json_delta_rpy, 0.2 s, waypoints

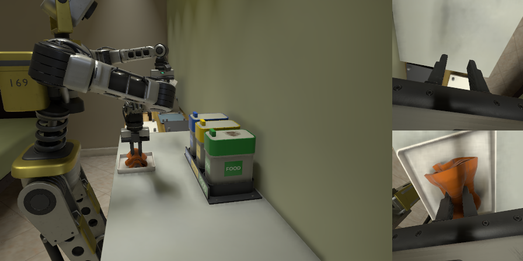R 244 149 36, 0 1 -100, 100 -5 0, 17. L 399 413 251, 0 0 -100, -100 5 0, 38. Base. Camera 194 -959 457, 25 93 -27, 96 -26 0

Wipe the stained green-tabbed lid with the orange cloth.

{"right": {"position": {"x": 7.9, "y": -7.4, "z": 39.0}, "rotation": {"roll": -0.1, "pitch": 0.0, "yaw": -0.2}, "grip": 0.09}, "left": {"position": {"x": -0.1, "y": -0.1, "z": 0.4}, "rotation": {"roll": -0.1, "pitch": -0.1, "yaw": -0.1}}}
